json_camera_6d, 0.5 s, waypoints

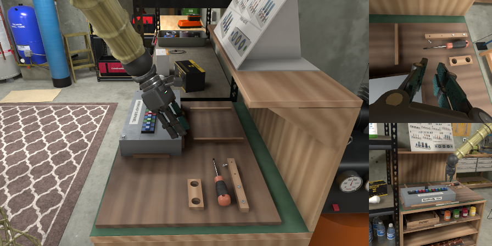R -17 16 811, 50 82 28, -35 49 -80, 25. Camera 558, 1 -86 -50
{"arm": {"position": [-0.017, 0.016, 0.811], "rotation": [0.793, -0.300, -0.530, -0.349, 0.489, -0.799], "gripper": 0.025}}

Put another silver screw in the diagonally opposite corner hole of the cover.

{"arm": {"position": [0.124, 0.053, 0.809], "rotation": [0.785, -0.529, -0.323, -0.015, 0.505, -0.863], "gripper": 0.025}}
